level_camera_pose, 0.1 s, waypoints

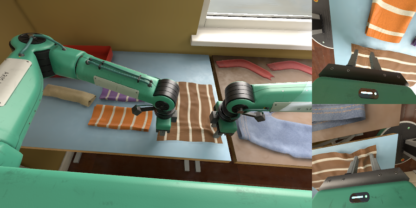R 235 546 265, 0 100 0, -7 0 -100, 36. L 26 545 275, -1 100 0, 7 0 100, 36. Base. Head 4 54. Camera 573, 0 81 59, 100 0 0
R559636316500600500493500400036 L506636319499600500507500600036 B500500500 E500500

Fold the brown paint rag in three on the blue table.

R559632322500600499493499400036 L508632324500600499507501600036 E501500
